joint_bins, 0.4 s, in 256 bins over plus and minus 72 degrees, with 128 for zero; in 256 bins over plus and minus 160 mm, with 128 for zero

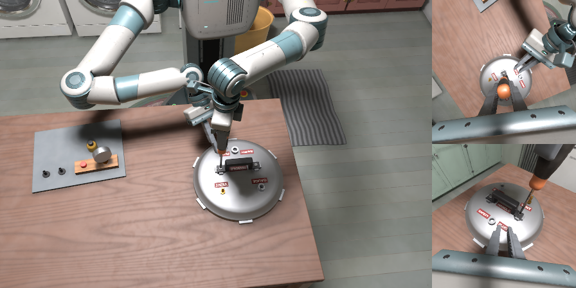R joints 78 44 -84 134 -136 79 70, 588 -116 59, 60 24 -76, 37 -93 0, 18. L joints 106 -8 -88 52 -78 100 -53, 662 -132 223, 1 0 -100, -91 42 0, 29. Torso joints 573. Base. Camera 1210 -301 1109, -52 14 -85, 22 97 3

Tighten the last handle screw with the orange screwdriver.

128 128 128 128 128 128 128 36 126 128 132 129 124 129 46 37 128 128 128 128
